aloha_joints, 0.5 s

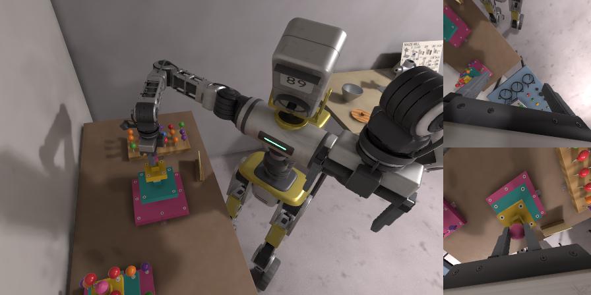R joints 101 92 -93 131 95 -96 -86, 294 -354 259, 0 0 -100, -81 -58 0, 28. L joints 166 30 -130 78 148 -112 37, 345 209 606, 0 0 -100, 0 100 0, 110. Torso joints 463. Base. Camera 676 163 962, -60 -37 -71, -60 80 9
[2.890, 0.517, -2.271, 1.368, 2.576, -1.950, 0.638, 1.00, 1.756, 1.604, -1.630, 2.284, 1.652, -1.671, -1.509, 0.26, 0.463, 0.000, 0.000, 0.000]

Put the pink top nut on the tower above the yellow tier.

[2.888, 0.516, -2.271, 1.365, 2.576, -1.951, 0.636, 1.00, 1.687, 1.601, -1.566, 2.282, 1.650, -1.662, -0.418, 0.00, 0.463, 0.000, 0.000, 0.000]
